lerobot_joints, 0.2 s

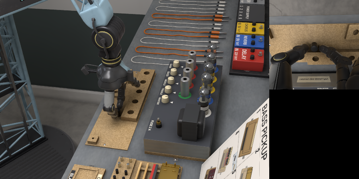R joints -3 49 12 110 -24 24 -86, 661 134 25, 0 0 -100, -48 88 0, 26, tips 0 -26 176, 30 125 157, 0 24 178, -30 125 157. Torso joints 667. Camera 1507 -495 867, -62 52 -59, 68 73 -7
{"j1.pos": -3.1, "j2.pos": 49.3, "j3.pos": 12.0, "j4.pos": 109.5, "j5.pos": -23.5, "j6.pos": 23.6, "j7.pos": -86.0, "grip.pos": 17, "thumb_x.pos": 0.0, "thumb_y.pos": -26.0, "thumb_z.pos": 175.7, "index_x.pos": 30.3, "index_y.pos": 124.9, "index_z.pos": 156.7, "middle_x.pos": 0.0, "middle_y.pos": 23.7, "middle_z.pos": 178.2, "ring_x.pos": -30.3, "ring_y.pos": 124.8, "ring_z.pos": 157.0, "t1.pos": 666.9}

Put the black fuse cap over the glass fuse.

{"j1.pos": -3.2, "j2.pos": 49.5, "j3.pos": 11.8, "j4.pos": 109.5, "j5.pos": -23.6, "j6.pos": 23.2, "j7.pos": -85.9, "grip.pos": 7, "thumb_x.pos": 0.0, "thumb_y.pos": -16.7, "thumb_z.pos": 175.7, "index_x.pos": 30.3, "index_y.pos": 124.8, "index_z.pos": 157.4, "middle_x.pos": 0.0, "middle_y.pos": 17.0, "middle_z.pos": 178.2, "ring_x.pos": -30.3, "ring_y.pos": 124.8, "ring_z.pos": 157.2, "t1.pos": 667.0}
